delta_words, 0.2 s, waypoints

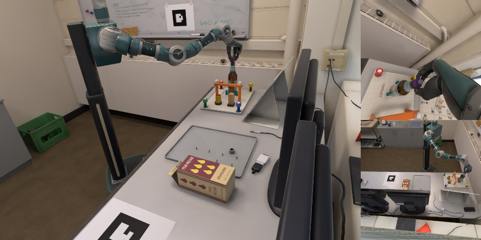R 294 427 1491, 2 100 -2, 77 0 64, 20, tips 15 27 124, 25 62 126, 7 62 125, -10 43 56, -22 42 51. Base. Camera 1420, -5 49 87, 99 10 0

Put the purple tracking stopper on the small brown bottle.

R right 1 tipleft 1 open 5t500497500i500503500m500503500r500500500l500500501 B500500500
